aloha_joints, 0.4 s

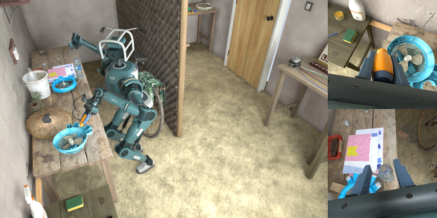R joints 117 114 -77 105 42 -111 -126, 179 -727 335, 0 -70 -72, -100 -1 1, 45. L joints 114 80 -88 132 70 -85 -129, 441 334 316, 71 12 -70, 5 -99 -13, 30. Torso joints 264. Base. Camera 642 1626 1349, -41 -67 -62, -85 53 -1
[1.992, 1.402, -1.528, 2.306, 1.230, -1.476, -2.255, 0.27, 2.041, 1.982, -1.343, 1.832, 0.727, -1.934, -2.197, 0.41, 0.264, 0.000, 0.000, 0.000]

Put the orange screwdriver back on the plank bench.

[1.975, 1.303, -1.527, 2.297, 1.209, -1.487, -2.243, 0.00, 2.040, 1.982, -1.344, 1.831, 0.727, -1.933, -2.197, 0.41, 0.264, 0.000, 0.000, 0.000]
